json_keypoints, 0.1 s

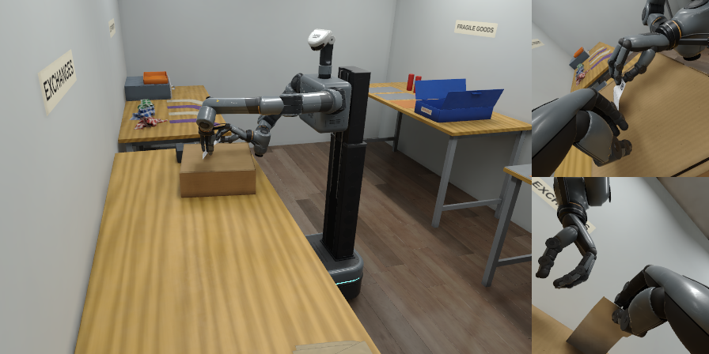R 587 6 215, 89 -9 -44, 44 -6 90, 0, tips 17 42 122, 24 53 124, 6 53 124, -12 46 119. L 648 123 206, -1 -7 -100, 10 99 -7, 15, tips 17 -31 123, 25 -62 125, 6 -62 124, -14 -63 121. Base. Camera 899 1868 860, -26 -87 -41, -96 28 1
{"right": {"points": [480.3, 17.3, 267.3, 583.1, 6.5, 205.6, 591.8, 5.4, 223.5], "thumb": [16.8, 42.2, 121.6], "index": [24.0, 53.0, 123.5], "middle": [5.6, 53.0, 123.5], "ring": [-12.5, 45.8, 119.1]}, "left": {"points": [649.2, 131.6, 325.4, 649.7, 140.3, 204.5, 646.3, 105.9, 206.9], "thumb": [16.6, -31.0, 123.1], "index": [24.9, -62.2, 124.6], "middle": [5.6, -62.2, 124.5], "ring": [-14.0, -62.6, 120.7]}, "base": [0.0, 0.0, 0.000]}

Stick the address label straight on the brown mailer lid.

{"right": {"points": [479.6, 17.8, 263.1, 582.4, 6.9, 201.4, 591.1, 5.8, 219.4], "thumb": [20.9, 63.4, 111.6], "index": [23.1, 35.1, 114.5], "middle": [5.6, 39.2, 114.7], "ring": [-12.1, 45.9, 118.3]}, "left": {"points": [649.0, 131.6, 325.5, 649.4, 140.2, 204.5, 646.0, 106.0, 207.0], "thumb": [16.9, -30.8, 123.5], "index": [24.8, -62.4, 124.6], "middle": [5.6, -61.4, 124.6], "ring": [-14.4, -62.7, 120.5]}}
